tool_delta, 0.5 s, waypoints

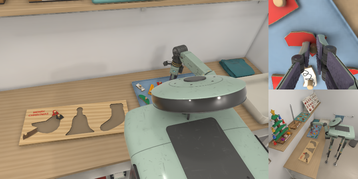R 314 944 1015, 0 100 0, 43 0 90, 11. Base. Camera 976, 4 72 70, 100 -6 0

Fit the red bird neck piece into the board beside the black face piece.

R516481464500500494497 B500500500
